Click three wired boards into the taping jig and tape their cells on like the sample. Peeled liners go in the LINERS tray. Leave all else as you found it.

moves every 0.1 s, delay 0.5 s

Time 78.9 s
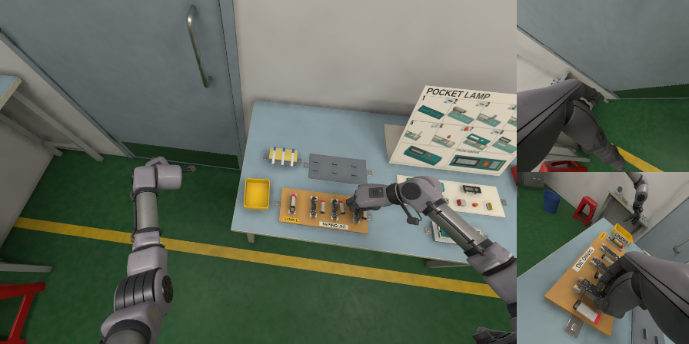C565 R582700307499600500401499512013t515533624i522561625m505560625r488543556l472540551e626622235 L405706339480598497561510422096t515512623i526395624m505394625r484394622l460398603e437638241

R500503500t501508498i500495499m500496498
R500502500t500503499i500498499m500498499
Rt500499500i500501500m500501500
hold
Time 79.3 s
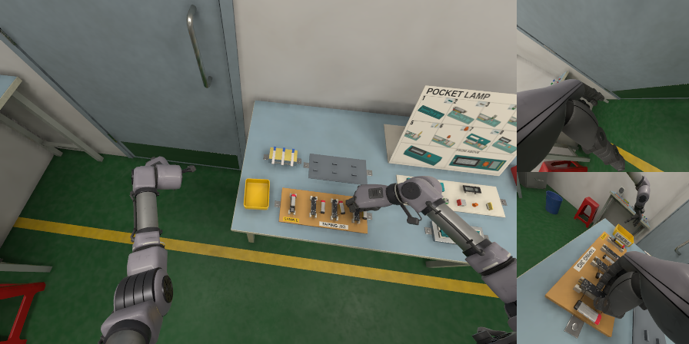C565 R582701307499600500400499510013t515533624i522561625m505560625r488543556l472540551e625623235 L405706339480598497561510422096t515512623i526395624m505394625r484394622l460398603e437638241

Rt500499500i500501500m500501500
Ri500501500m500501500
Rt500497500i500503500m500503500
Rt500497500i500503500m500503500
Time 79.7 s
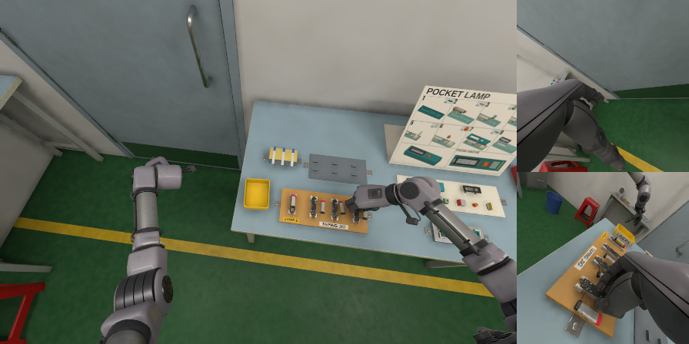C565 R582702307499600500400499509014t515532624i522561625m505561625r488543556l472540551e624624235 L405706339480598497561510422096t515512623i526395624m505394625r484394622l460398603e437638241

Ri500503500m500503500r500499502l500499502
Rm500502500r500499505l500499504
Rr500497506l501498505
Rr500498506l500498505
Rr500499505l500499504
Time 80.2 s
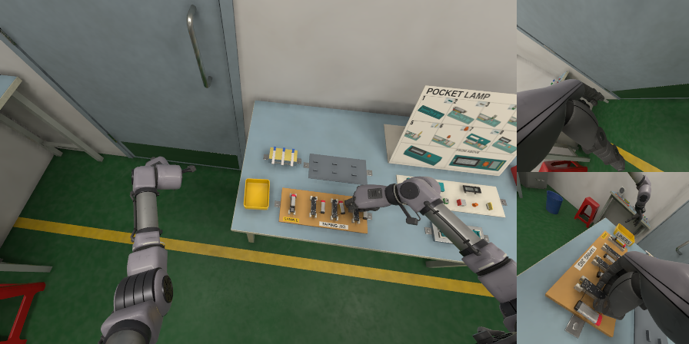C565 R582702307499600500400499509019t514530624i522564625m505563625r488543556l472540551e624624235 L405706339480598497561510422096t515512623i526395624m505394625r484394622l460398603e437638241

Rl500500503
Rr500500502l500500502
R500499500t501501500i500498500m500498500
R500494499t501504500i500495500m500494500r500500501l500500501
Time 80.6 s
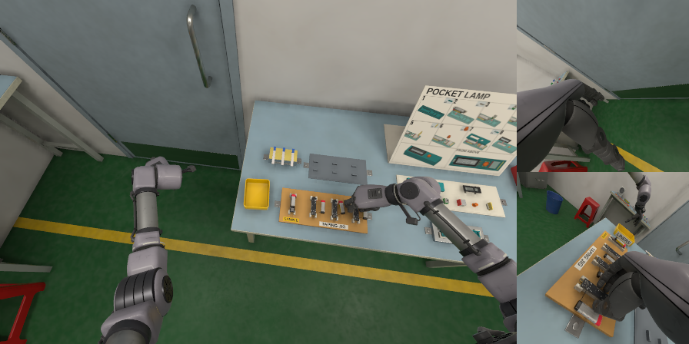C565 R582702307499600500400499509023t514528624i522566625m505566626r489540561l473538555e624624235 L405706339480598497561510422096t515512623i526395624m505394625r484394622l460398603e437638241

R500490498
R500490497499502499500i500495500m500494500
R500493495t500503501i500495500m500494500
R499496496500502500500t500503501i500495500m500494500
Rt500504500i499494500m500494500
